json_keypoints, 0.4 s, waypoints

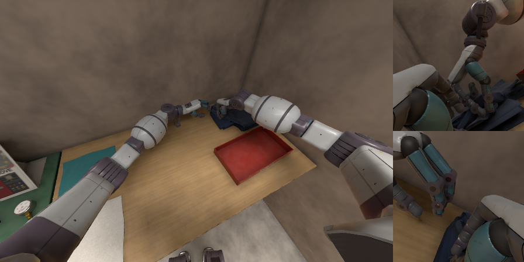R 807 -242 58, 4 8 -100, 98 21 5, 0, tips 20 41 152, 26 61 153, 9 55 84. L 816 -145 85, 21 -69 -69, -20 66 -72, 30, tips 21 -33 154, 30 -83 155, 6 -83 154. Base. Camera 156 -9 697, 64 -7 -77, -12 -99 0
{"right": {"points": [802.3, -251.8, 177.2, 797.1, -243.9, 57.1, 816.7, -239.8, 58.2], "thumb": [19.9, 40.7, 151.8], "index": [25.7, 61.2, 153.1], "middle": [9.0, 54.6, 83.7]}, "left": {"points": [790.2, -61.8, 168.2, 810.5, -128.3, 67.3, 820.6, -161.1, 103.2], "thumb": [21.3, -32.9, 153.5], "index": [30.2, -82.7, 154.8], "middle": [5.6, -83.1, 154.2]}, "base": [0.0, 0.0, 0.000]}

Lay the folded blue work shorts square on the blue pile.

{"right": {"points": [796.1, -253.2, 177.1, 777.3, -248.1, 56.3, 824.1, -238.2, 59.0], "thumb": [21.4, 24.9, 153.4], "index": [21.7, 90.6, 154.8], "middle": [8.3, 55.5, 91.7]}, "left": {"points": [789.6, -61.6, 168.1, 810.0, -128.2, 67.4, 819.9, -160.7, 102.8], "thumb": [21.2, -33.8, 153.1], "index": [30.5, -82.8, 154.9], "middle": [5.5, -82.9, 154.4]}, "base": [-0.5, 0.2, 0.001]}
